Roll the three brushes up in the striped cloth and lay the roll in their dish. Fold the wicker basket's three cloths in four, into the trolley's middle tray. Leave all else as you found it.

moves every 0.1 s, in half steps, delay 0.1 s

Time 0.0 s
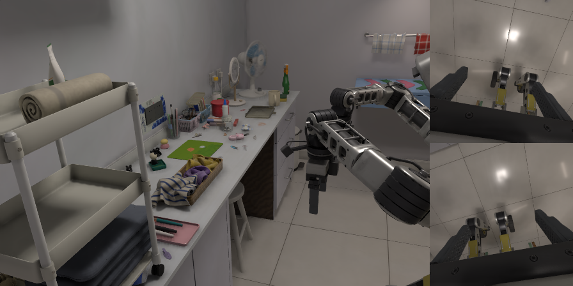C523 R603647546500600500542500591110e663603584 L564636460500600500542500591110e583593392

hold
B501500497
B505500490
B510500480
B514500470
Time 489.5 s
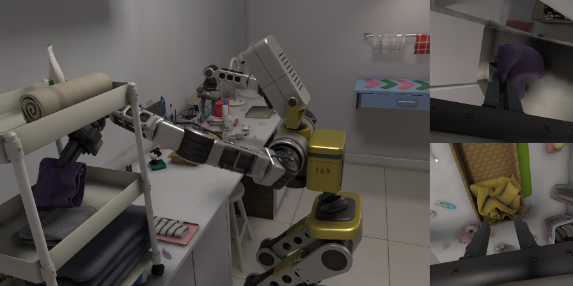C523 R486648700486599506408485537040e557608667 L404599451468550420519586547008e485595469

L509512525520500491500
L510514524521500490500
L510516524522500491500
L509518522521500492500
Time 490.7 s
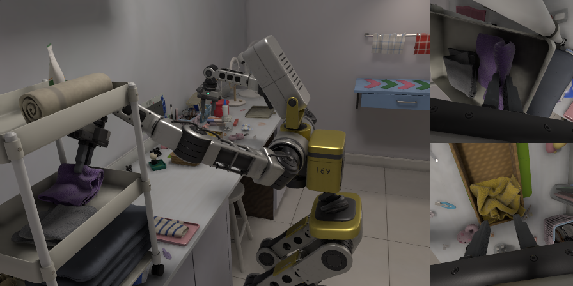C523 R486648700486599506408485537040e557608667 L409610464479582446530558576008e483596473

L504516507508500497500
L503516508507500498500
L503514506506500497500
L500510503
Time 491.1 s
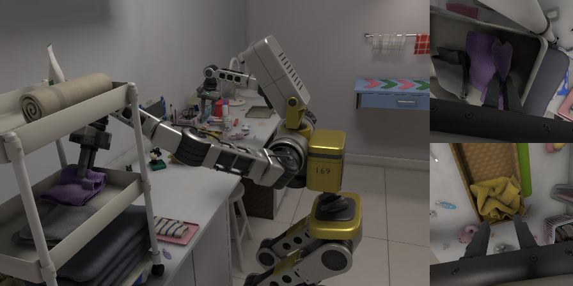C523 R486648700486599506408485537040e557608667 L410613466480585451531553579008e483598471

hold
hold
hold
L501500499500500500510
L501500496499500501513
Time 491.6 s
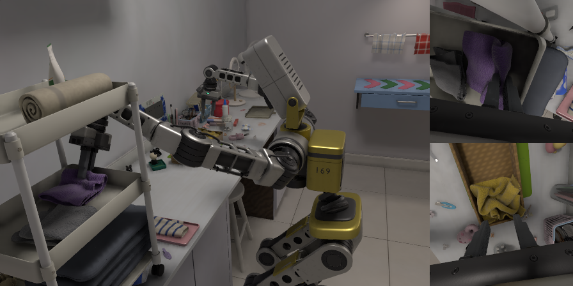C523 R486648700486599506408485537040e557608667 L410614466481585451532553579008e482598471

L500498492499500501500
L497494492499500501508
L497494492496500502500
L497492494492500503500
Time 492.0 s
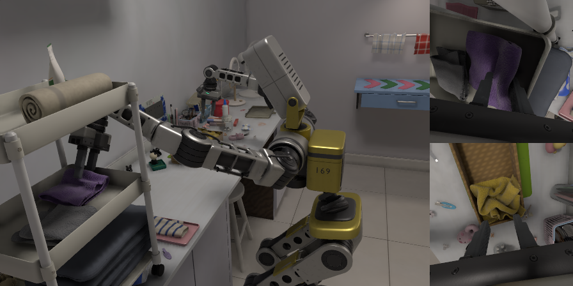C523 R486648700486599506408485537040e557608667 L410614464480584450531554578029e483598470

L498486496490500504500
L500476500487500505503
L502466504483500506500
L503460508479500508500e507480510
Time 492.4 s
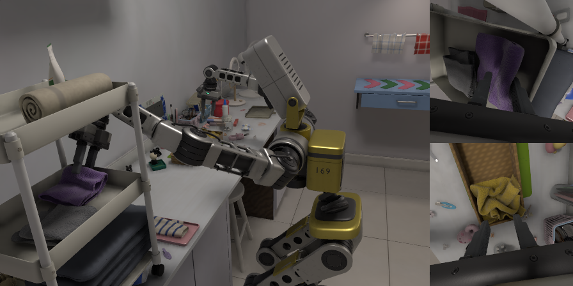C523 R486648700486599506408485537040e557608667 L410610464477579443529562573032e483597471

L506458514478500509500e509478511
L509458522478500509500
L515462531480500509500
L518466536485500507500
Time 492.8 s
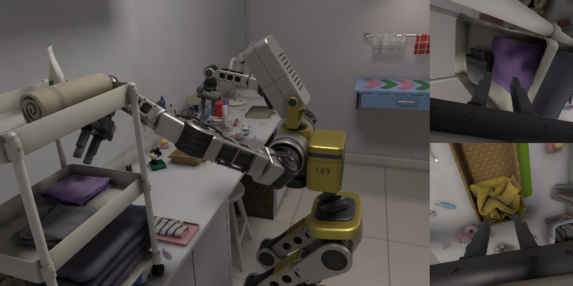C523 R486648701486599506408485537040e558608667 L411600468472566431525575562032e484593473

L519474535489500503500e506480517
L516482529493500502500e510478515
L509490517e507484510
hold
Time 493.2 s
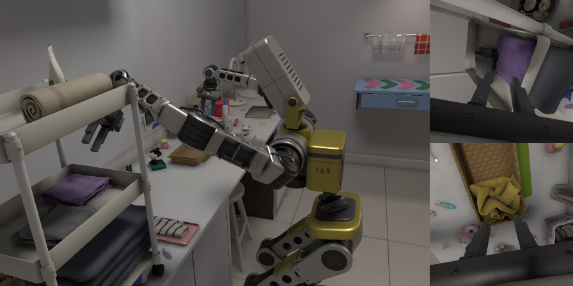C523 R486648701486599506408485537040e557608667 L415595475470560426522580556032e486589476

L500502500500500500500
hold
hold
L509496505500500500503e507490501
